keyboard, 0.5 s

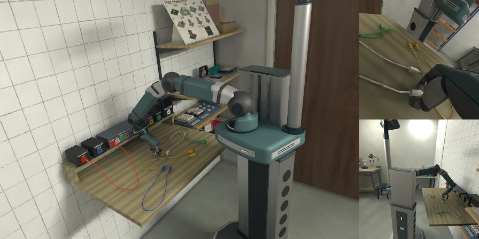R -221 768 1298, -2 99 16, 77 12 -63, 17, tips 15 25 125, 15 69 125, 6 44 74. Base. Camera 1589, -4 40 91, 99 11 0

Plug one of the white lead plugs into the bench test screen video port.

> f1 x10 thumb 0 8 0 index 0 -6 0
